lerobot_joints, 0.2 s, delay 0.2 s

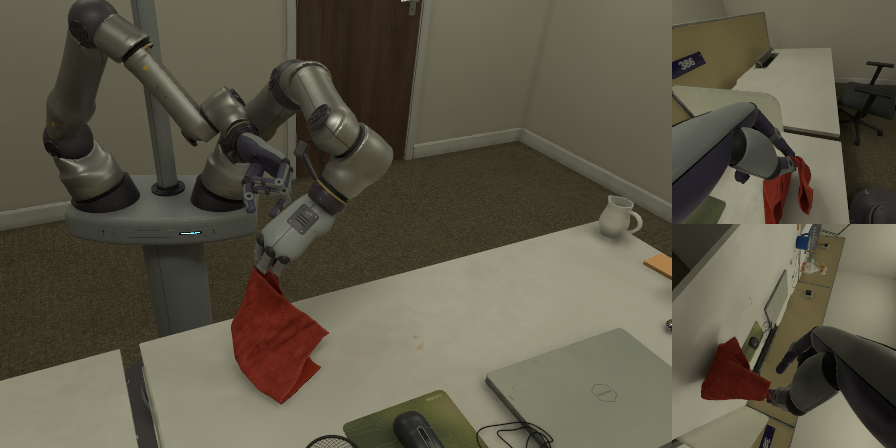R joints -61 46 112 -126 42 64, 423 277 263, 87 -16 -47, 16 99 -5, 7, tips 16 30 137, 24 72 138, 5 37 98, -11 30 88. L joints 9 41 49 22 81 -40, 570 282 242, -33 -34 -88, -79 60 7, 0, tips 17 -40 138, 23 -55 138, 6 -32 82, -11 -27 71. Camera 1313 318 778, -85 9 -53, 9 100 4
{"right_j1.pos": -60.8, "right_j2.pos": 45.9, "right_j3.pos": 112.0, "right_j4.pos": -125.9, "right_j5.pos": 42.5, "right_j6.pos": 63.7, "right_grip.pos": 7, "right_thumb_x.pos": 16.3, "right_thumb_y.pos": 30.4, "right_thumb_z.pos": 137.1, "right_index_x.pos": 24.3, "right_index_y.pos": 72.0, "right_index_z.pos": 137.9, "right_middle_x.pos": 5.5, "right_middle_y.pos": 36.6, "right_middle_z.pos": 98.4, "right_ring_x.pos": -10.9, "right_ring_y.pos": 30.4, "right_ring_z.pos": 88.0, "left_j1.pos": 9.0, "left_j2.pos": 41.1, "left_j3.pos": 49.0, "left_j4.pos": 22.0, "left_j5.pos": 80.9, "left_j6.pos": -40.1, "left_grip.pos": 0, "left_thumb_x.pos": 17.2, "left_thumb_y.pos": -40.4, "left_thumb_z.pos": 138.3, "left_index_x.pos": 22.7, "left_index_y.pos": -55.0, "left_index_z.pos": 138.1, "left_middle_x.pos": 5.5, "left_middle_y.pos": -32.3, "left_middle_z.pos": 81.8, "left_ring_x.pos": -11.0, "left_ring_y.pos": -27.4, "left_ring_z.pos": 70.9}

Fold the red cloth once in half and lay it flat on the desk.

{"right_j1.pos": -60.8, "right_j2.pos": 45.9, "right_j3.pos": 112.0, "right_j4.pos": -125.9, "right_j5.pos": 42.5, "right_j6.pos": 63.7, "right_grip.pos": 7, "right_thumb_x.pos": 16.3, "right_thumb_y.pos": 30.5, "right_thumb_z.pos": 137.1, "right_index_x.pos": 24.5, "right_index_y.pos": 72.3, "right_index_z.pos": 138.4, "right_middle_x.pos": 5.5, "right_middle_y.pos": 36.7, "right_middle_z.pos": 98.5, "right_ring_x.pos": -10.9, "right_ring_y.pos": 30.2, "right_ring_z.pos": 88.3, "left_j1.pos": 9.0, "left_j2.pos": 41.1, "left_j3.pos": 48.9, "left_j4.pos": 22.0, "left_j5.pos": 80.9, "left_j6.pos": -40.0, "left_grip.pos": 0, "left_thumb_x.pos": 18.5, "left_thumb_y.pos": -61.8, "left_thumb_z.pos": 130.5, "left_index_x.pos": 21.8, "left_index_y.pos": -37.2, "left_index_z.pos": 130.4, "left_middle_x.pos": 5.5, "left_middle_y.pos": -31.4, "left_middle_z.pos": 79.6, "left_ring_x.pos": -10.9, "left_ring_y.pos": -27.7, "left_ring_z.pos": 71.3}
